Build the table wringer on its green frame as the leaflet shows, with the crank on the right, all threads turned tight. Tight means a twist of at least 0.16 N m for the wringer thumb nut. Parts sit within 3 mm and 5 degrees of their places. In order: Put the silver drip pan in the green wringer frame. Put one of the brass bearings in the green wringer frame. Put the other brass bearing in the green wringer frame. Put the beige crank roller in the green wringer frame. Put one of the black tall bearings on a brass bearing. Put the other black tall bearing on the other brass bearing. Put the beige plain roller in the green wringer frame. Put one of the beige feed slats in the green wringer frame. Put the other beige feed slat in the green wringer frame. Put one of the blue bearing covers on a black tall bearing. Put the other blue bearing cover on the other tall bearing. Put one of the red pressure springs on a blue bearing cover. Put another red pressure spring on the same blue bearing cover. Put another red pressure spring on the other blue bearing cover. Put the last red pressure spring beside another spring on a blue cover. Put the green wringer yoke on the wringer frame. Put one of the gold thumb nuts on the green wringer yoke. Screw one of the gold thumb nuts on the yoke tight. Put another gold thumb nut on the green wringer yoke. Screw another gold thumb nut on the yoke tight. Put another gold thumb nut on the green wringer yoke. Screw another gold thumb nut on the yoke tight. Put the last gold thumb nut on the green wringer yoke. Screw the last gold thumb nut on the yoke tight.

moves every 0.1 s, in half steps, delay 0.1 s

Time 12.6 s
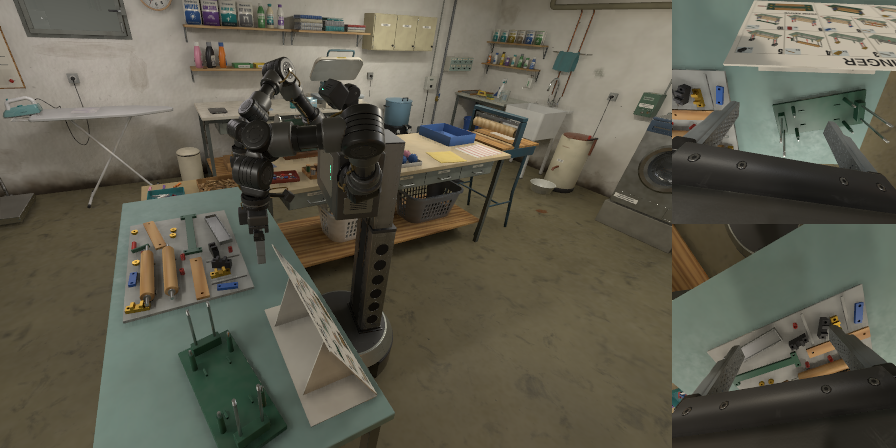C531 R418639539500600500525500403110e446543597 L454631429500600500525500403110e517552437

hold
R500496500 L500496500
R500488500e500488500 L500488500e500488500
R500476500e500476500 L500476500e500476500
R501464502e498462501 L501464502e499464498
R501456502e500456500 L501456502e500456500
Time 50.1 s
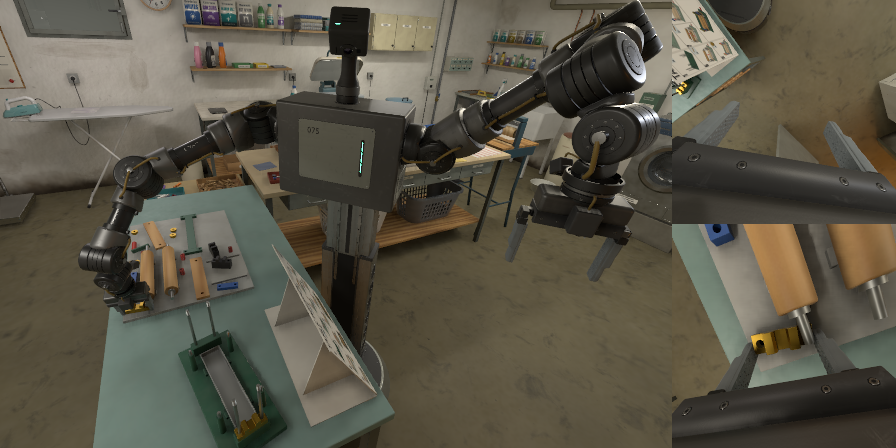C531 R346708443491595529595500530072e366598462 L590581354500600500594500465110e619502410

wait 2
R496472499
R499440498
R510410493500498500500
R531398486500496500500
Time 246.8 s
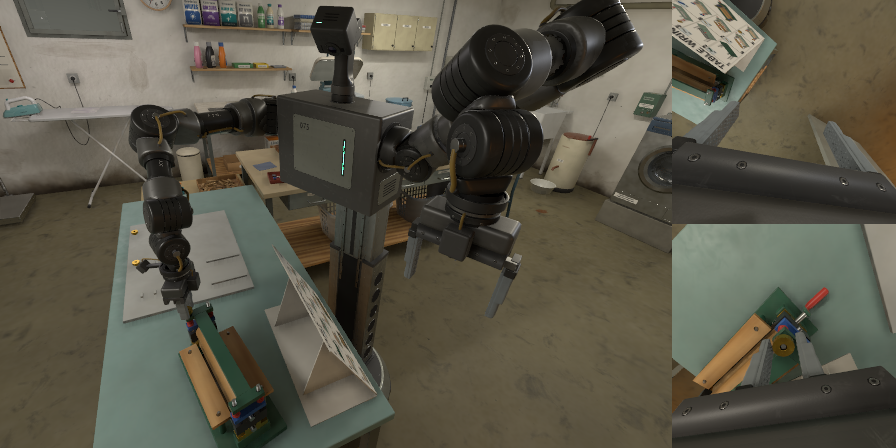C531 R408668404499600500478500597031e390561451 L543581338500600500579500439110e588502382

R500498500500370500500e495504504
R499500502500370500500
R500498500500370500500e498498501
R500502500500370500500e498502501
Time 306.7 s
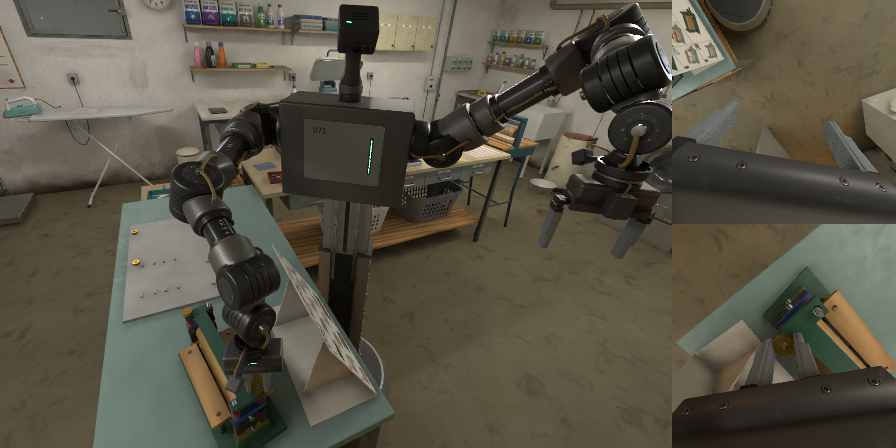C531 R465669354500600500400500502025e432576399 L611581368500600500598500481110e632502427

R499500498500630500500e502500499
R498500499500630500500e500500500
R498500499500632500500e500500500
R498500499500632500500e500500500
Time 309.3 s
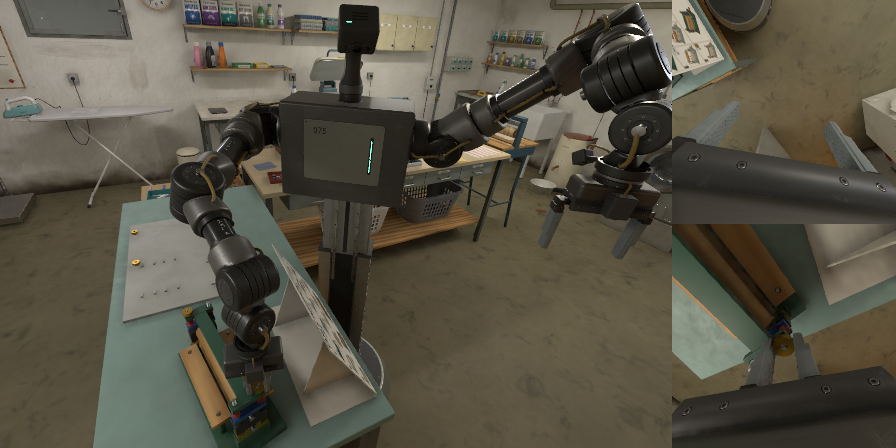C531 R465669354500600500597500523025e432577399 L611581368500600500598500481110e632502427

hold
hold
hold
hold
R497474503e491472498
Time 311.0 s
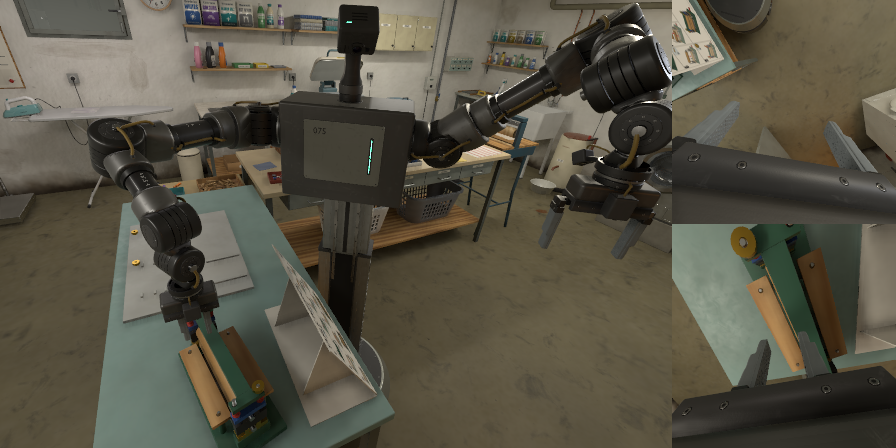C531 R422660383500600500588500547037e384562421 L611582368500600500598500481110e632502427

R391506589500480500500
R393510590500480500500
R395518590501480502500
R398528591501480502500
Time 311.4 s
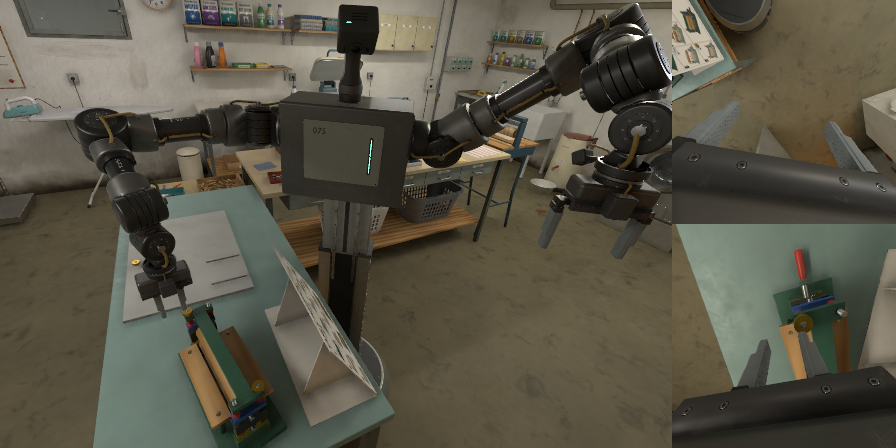C531 R401661400501600499581500559037e366562441 L611581368500600500598500481110e632502427

R400536592500480500500
R403540596502482499500
R406542597500482500500
R410540596500482500500
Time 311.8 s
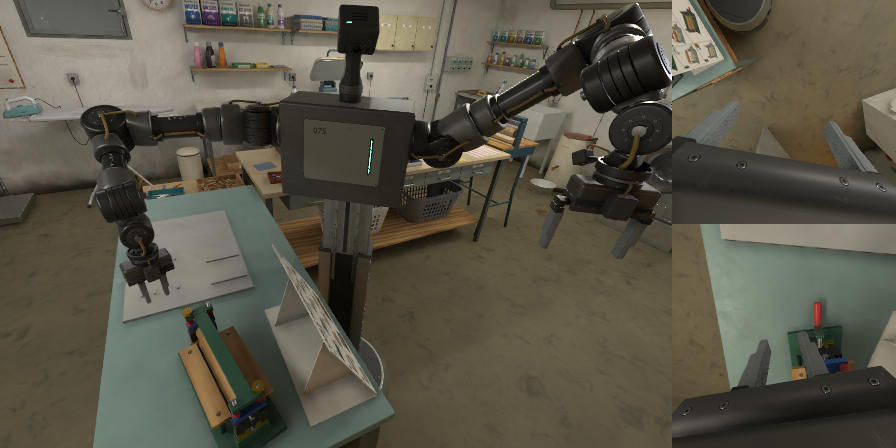C531 R381667419500600500572500569037e355566464 L611581368500600500598500481110e632502427

R409542600501480502500
R408540598501480502500
R410540598500480500500
R411540600500482500500
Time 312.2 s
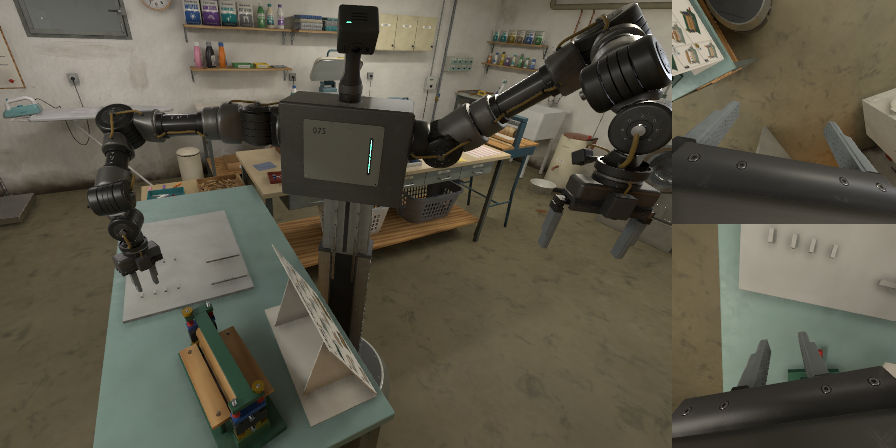C531 R366675436500600500564500577037e351570485 L611581368500600500598500481110e632502427

R413540601500482500500
R414540603499480502500
R414540605498480501500
R417540608498480501500
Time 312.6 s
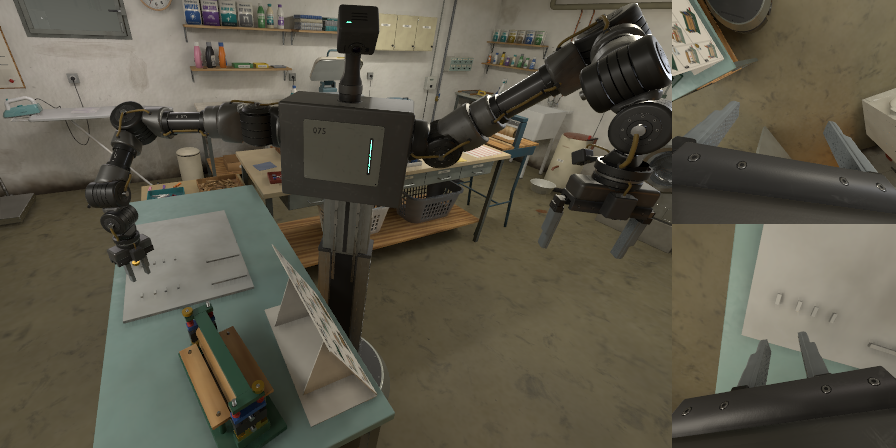C531 R346684458500600500552499585037e352571501 L611581368500600500598500481110e632502427

R421538607500482500500
R421540607501482502500
R421538605501482502500
R421538607501482502500
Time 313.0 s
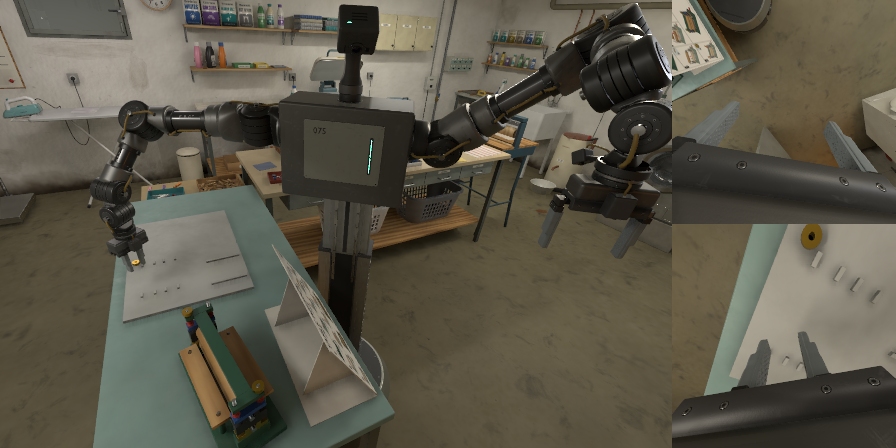C531 R330692479501600500540500591037e352572508 L611581368500600500598500481110e632502427

R429534598498482501500
R444528579498486501500e501528483
R462520555501490502500e503528491
R479510529501494502500e502518499
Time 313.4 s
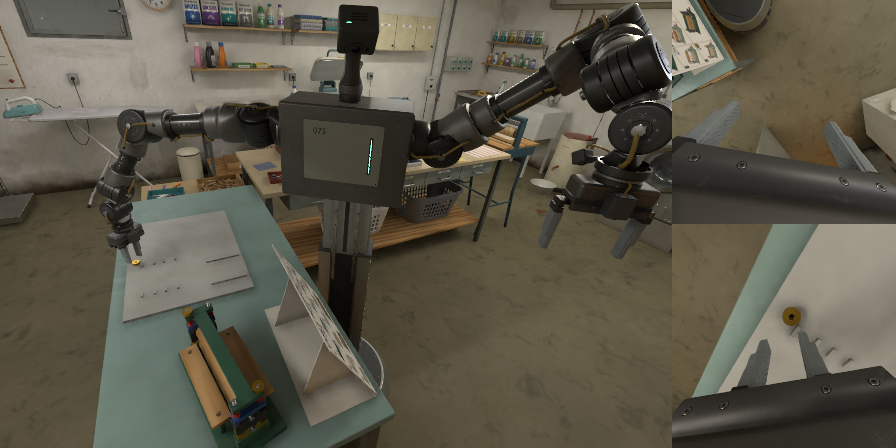C531 R317699498501600500529500596037e352576505 L611581368500600500598500481110e631502427

hold
R500500500
hold
hold
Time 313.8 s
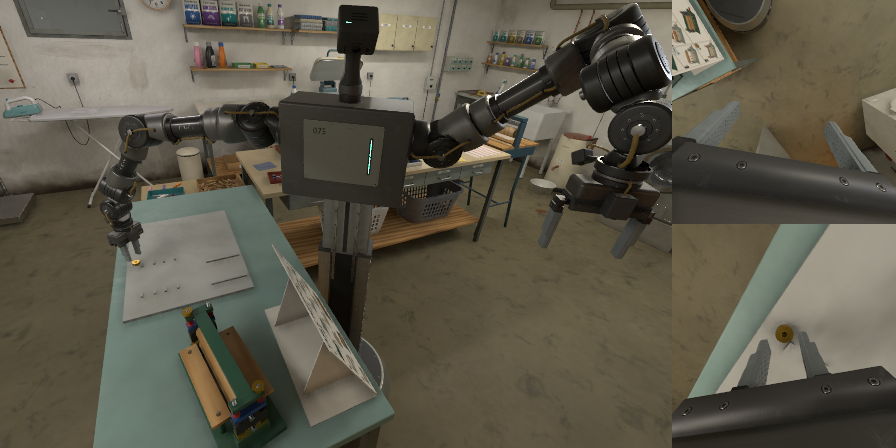C531 R314700502500600500527500596037e353578505 L611581368500600500598500481110e631502427

R500520500
R501538502
R502546501
R501536502
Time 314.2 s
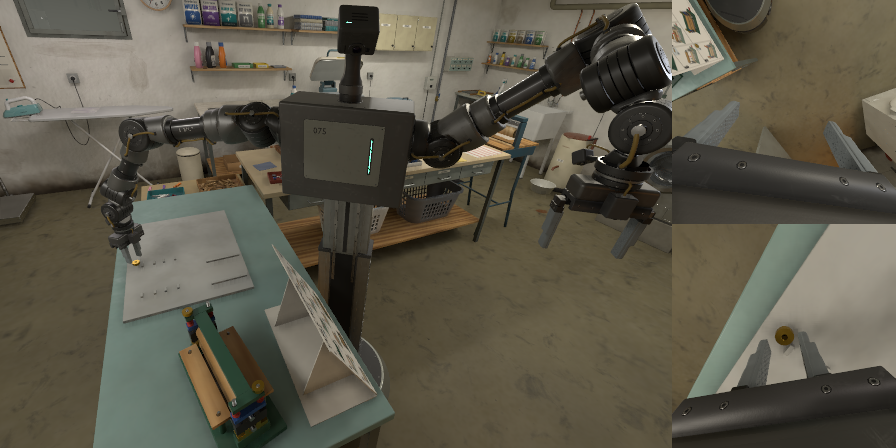C531 R314704502500600500527500596037e353581503 L611581368500600500598500481110e631502427

R502520499
hold
hold
R500500500500500500475
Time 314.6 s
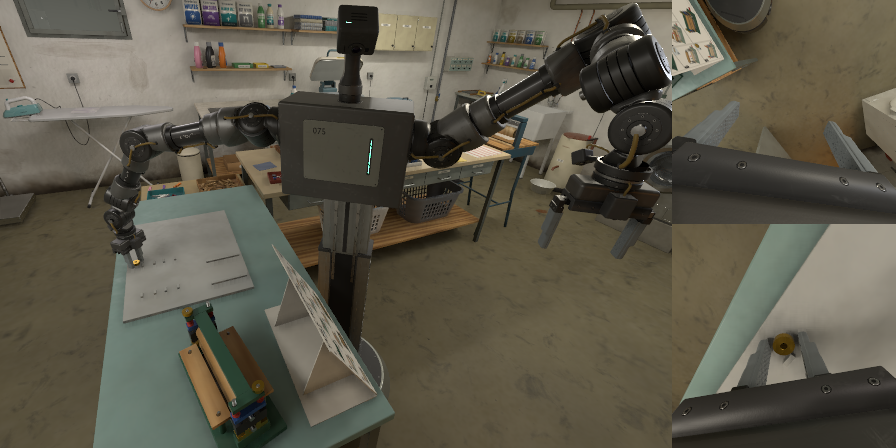C531 R314709502500600500527500596037e353586501 L611581368500600500598500481110e631502427

hold
hold
hold
hold
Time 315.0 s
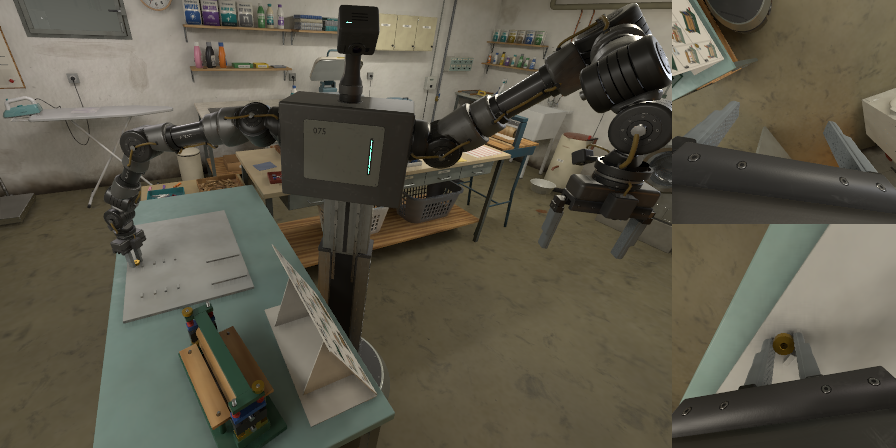C531 R314709502500600500527500596025e354586500 L611581368500600500598500481110e631502427

hold
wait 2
R503474495
R509452487500498500500
R521442467500484500500
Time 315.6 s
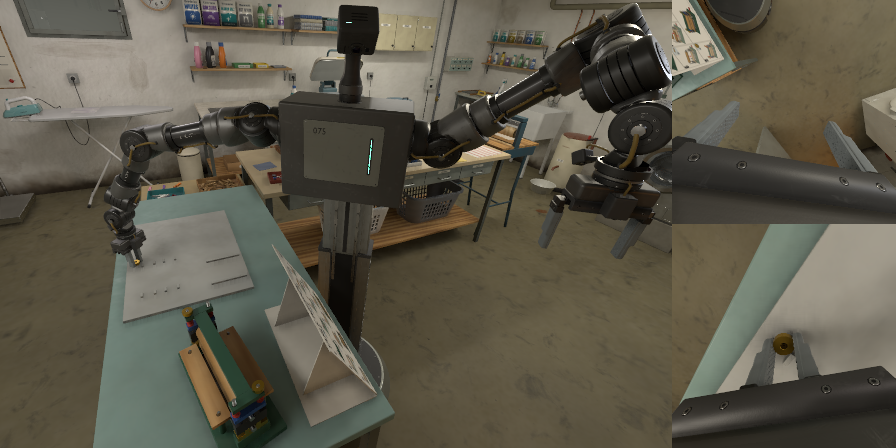C531 R315707502500600500527500596024e353585501 L611581368500600500598500481110e631502427

R539454441500464500500
R553464411500448500500
R566470391499438498500
R571472381501434498500
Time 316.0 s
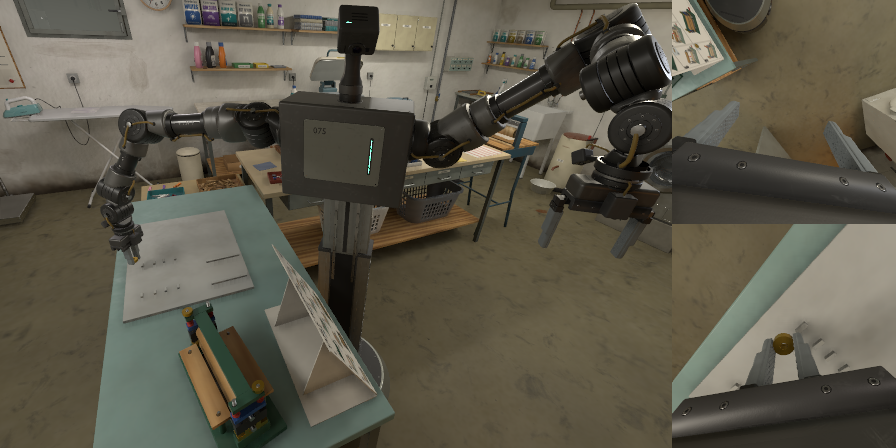C531 R321698491499600500507500600024e352574506 L611581368500600500598500481110e631502427

R572472378502432499500
R574474378500432500500
R579474379499432498500
R580474382499432498500
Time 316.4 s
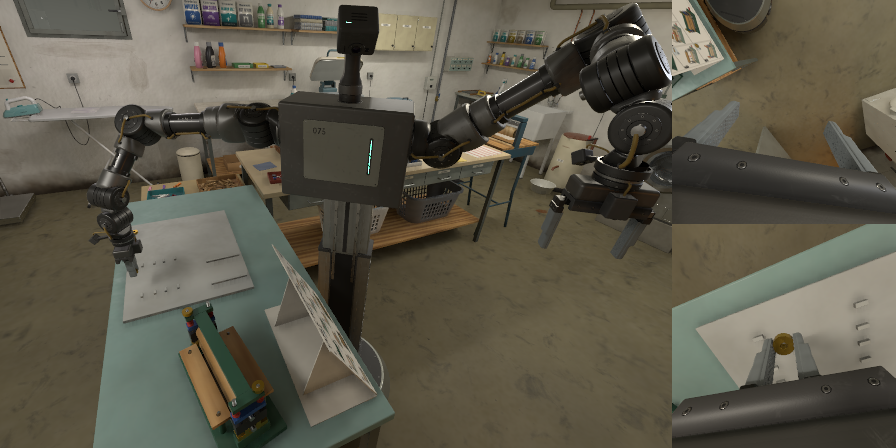C531 R335692468500600500462499592024e352574503 L611581368500600500598500481110e631502427

R582472384500432500500
R585472385500432500500
R587472386500430500500
R586474389500432500500
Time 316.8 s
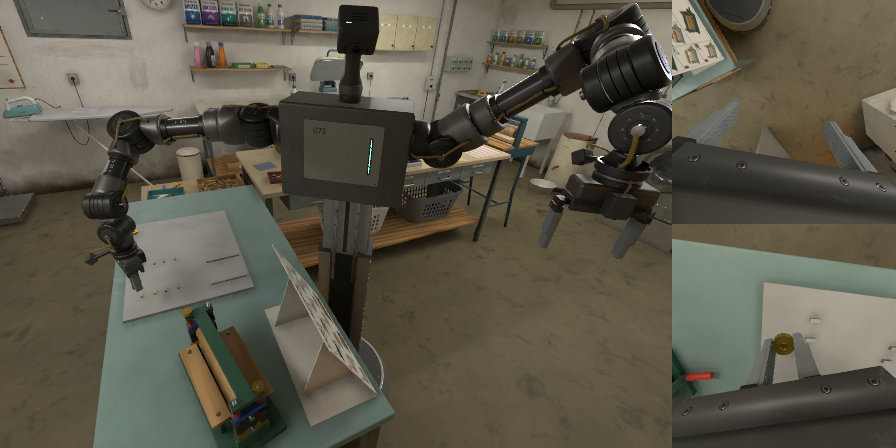C531 R348687448500600500428500570024e352576491 L611581368500600500598500481110e631502427

R588472388500430500500
R588472390502432499500
R591472392501430498500
R591472394499432498500
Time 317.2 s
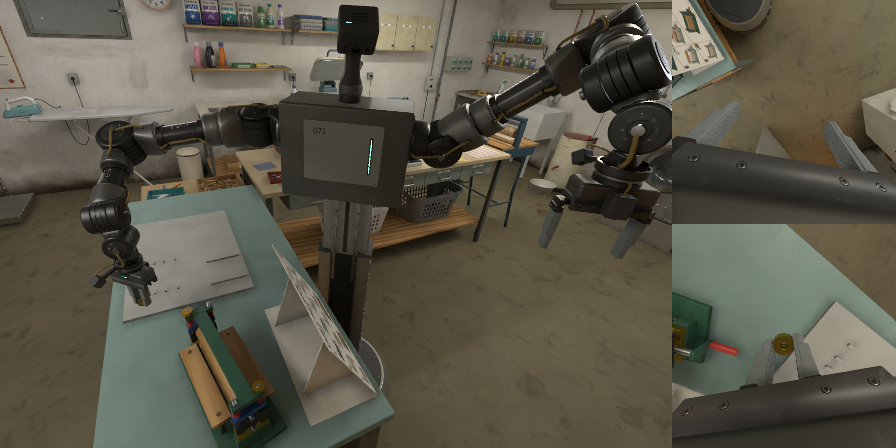C531 R367681423500600500403500523024e354579472 L611581368500600500598500481110e631502427

R594472397500432500500
R598472400500432500500
R599472399500430500500e559486384
R599472399500430500500
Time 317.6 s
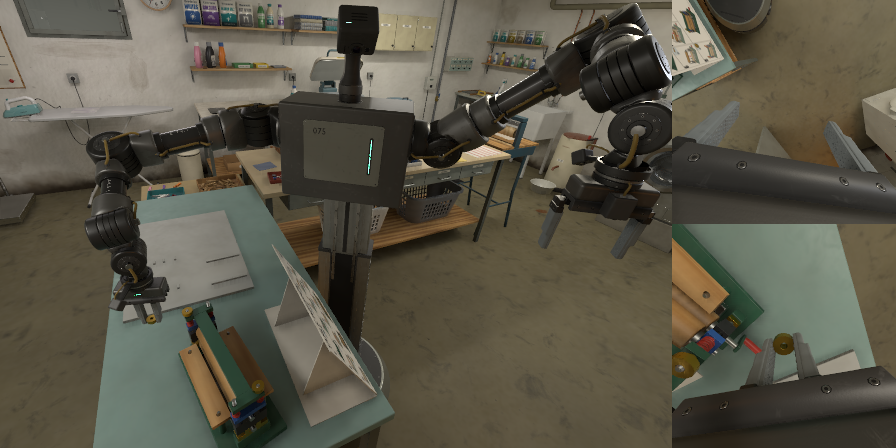C531 R386676402500600500403500477024e362580450 L611581368500600500598500481110e631502427

R600472401500430500500
R601472403500432500500
R603470405498432499500
R607470405498430499500
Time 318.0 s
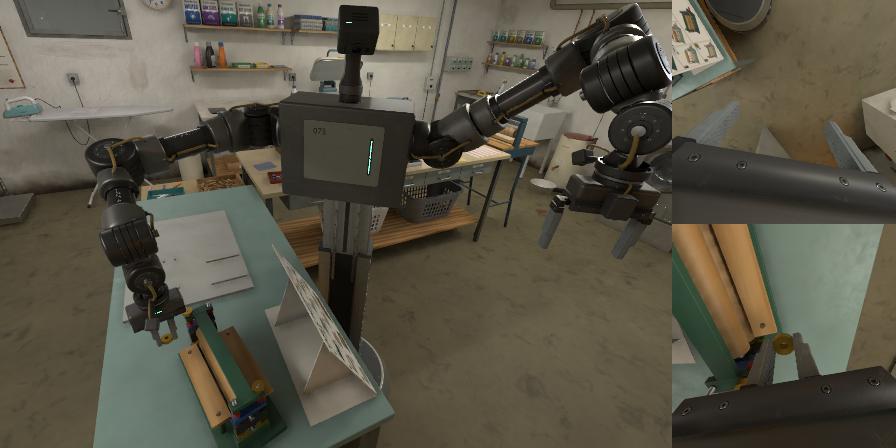C531 R405671382500600501425500434024e376576429 L611582368500600500598500481110e631502427

R607472410498430501500
R609472411500430500500
R610470413500430500500
R610472413498432501500
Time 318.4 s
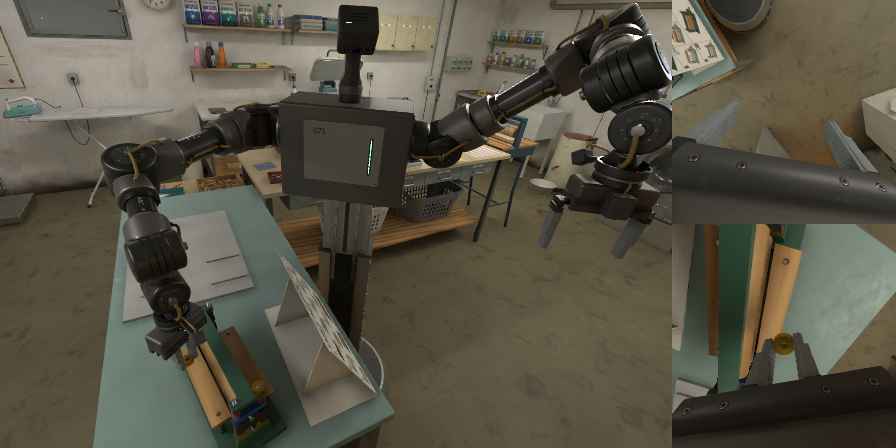C531 R426665364500600500463500407024e397572411 L611581368500600500598500481110e631502427

R601476420498436501500
R582482438498448501500
R558486456498464501500
R529494479498482499500
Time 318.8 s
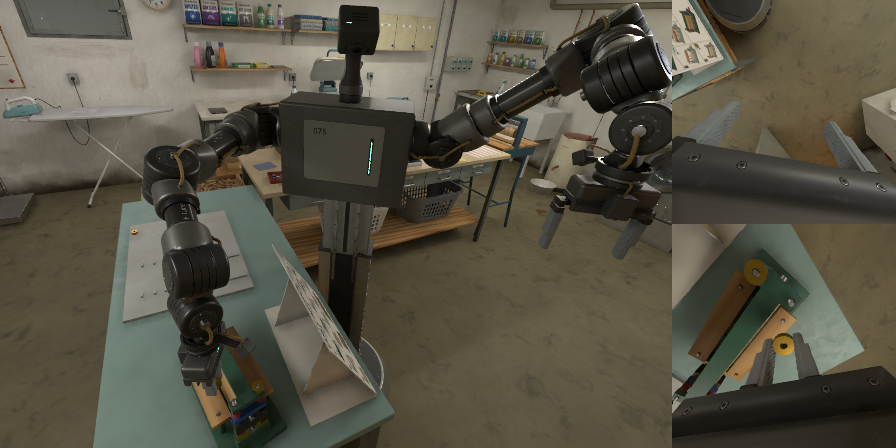C531 R446660348500600500506500400024e423569400 L611582368500600500598500481110e631502427

R510498493499492498500
hold
hold
hold
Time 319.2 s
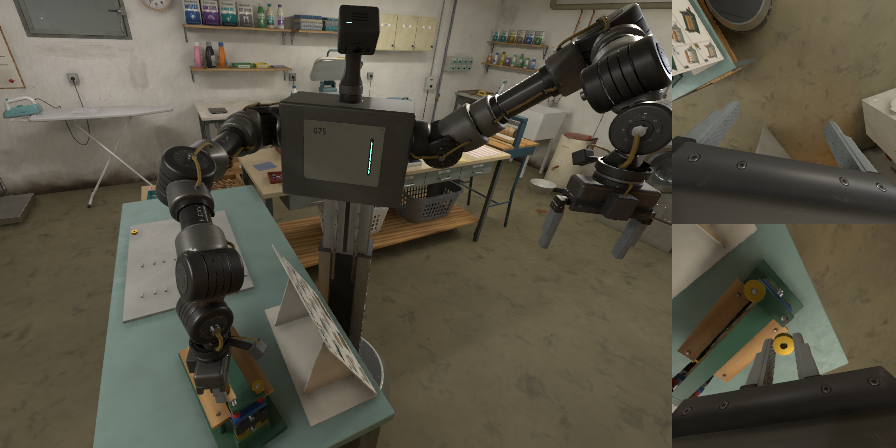C531 R450659346500600500514500401024e428569399 L611582368500600500598500481110e631502427

R500500500
R502500499
R515502500
R527506498
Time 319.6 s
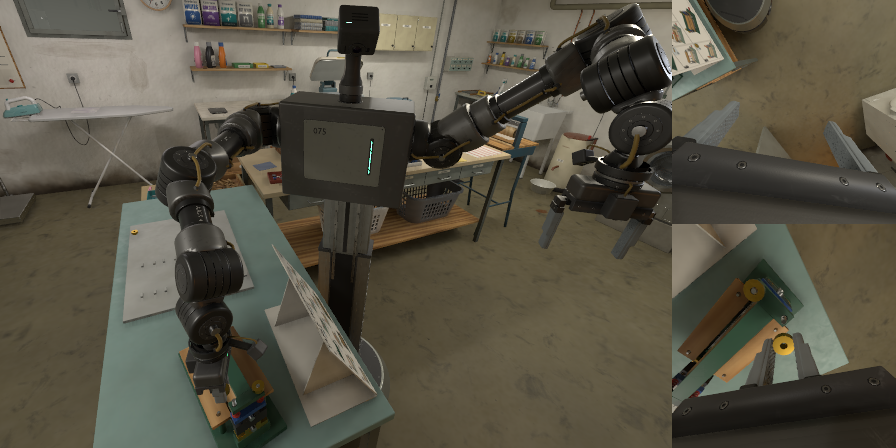C531 R450660346500600500514500401024e428569399 L611582368500600500598500481110e631502427

R525518499
R514530498
R506530500
R502524499
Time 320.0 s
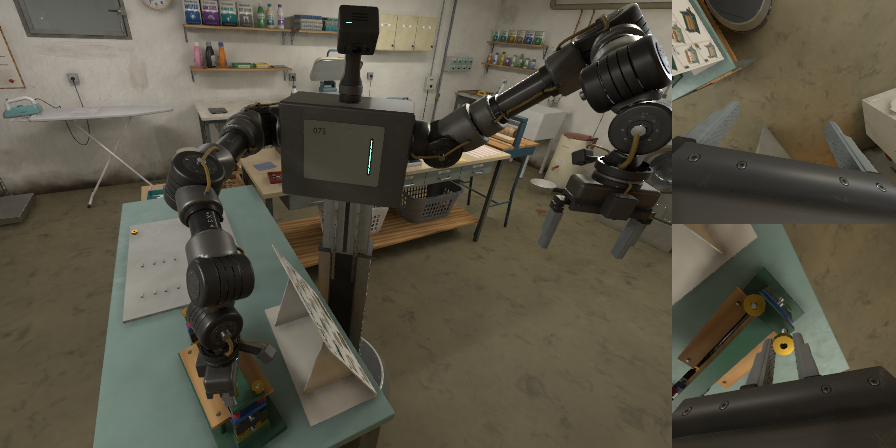C531 R454663345500600500514500401024e433571399 L611581368500600500598500481110e631502427

R500518500
R498516501
R498510501
hold
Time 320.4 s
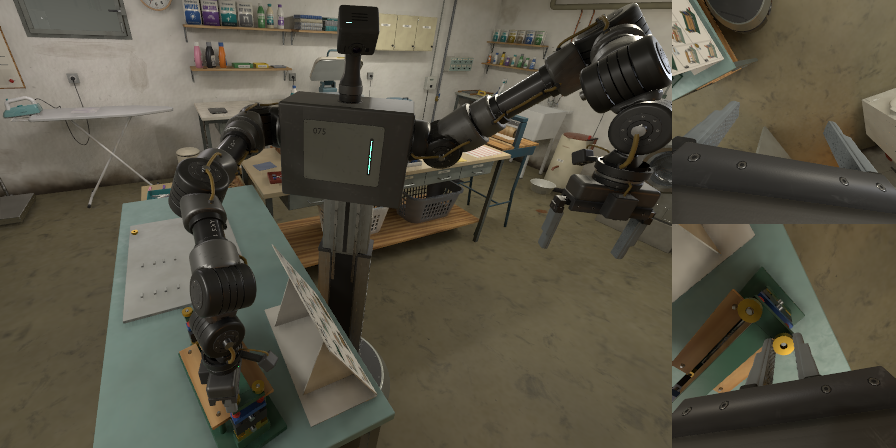C531 R454667345500600500514500401024e434574399 L611581368500600500598500481110e631502427

hold
hold
R498504501500550500500
R499504502500600500500
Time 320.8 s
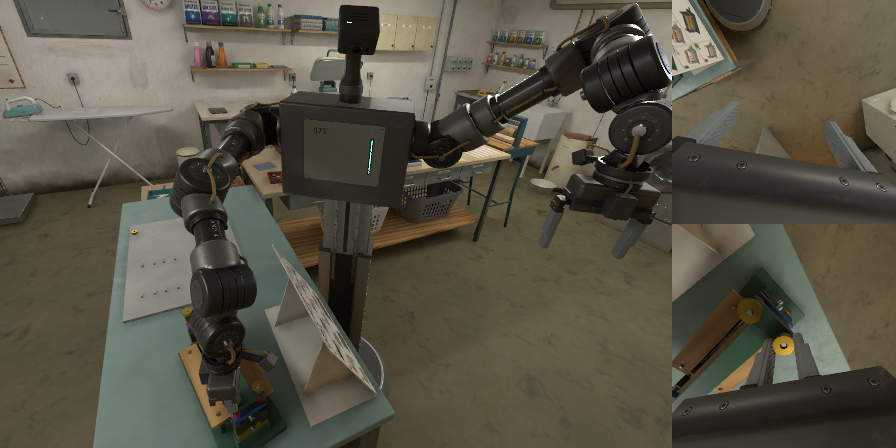C531 R454667345500600500514500401024e434574399 L611581368500600500598500481110e631502427

R499504502500630500500
R501504502500632500500e500510500
R501504502502634499500e504502501
R501504502502632499500e504498499
